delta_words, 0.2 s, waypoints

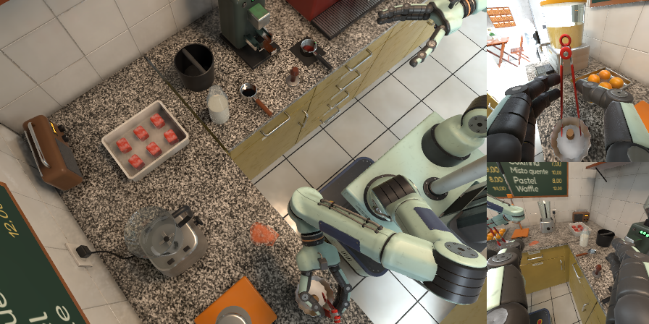R 453 819 668, -90 23 -36, -36 6 93, 152, tips 0 -92 177, 15 90 178, -15 90 178. L 215 971 -80, 22 31 -92, -97 0 -23, 25, tips 0 25 177, 15 -21 178, -15 -24 178. Camera 1206, -1 95 32, 100 1 0

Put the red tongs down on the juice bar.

R right 1 L right 1 up 30 away 1 tipaway 0 close 24t500483493i500511496m500513495
